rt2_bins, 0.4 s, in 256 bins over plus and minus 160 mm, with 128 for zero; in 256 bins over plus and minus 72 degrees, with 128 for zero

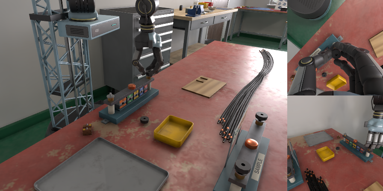R 529 -226 119, 4 3 -100, 86 51 5, 25, tips 0 -22 175, 30 6 173, 0 27 179, -30 7 173. Camera 812 -1106 477, -29 84 -47, 94 34 3

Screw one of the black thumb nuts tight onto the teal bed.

0 128 128 128 128 128 52 237 128 125 130 128 129 128 128 128 128 128 129 128
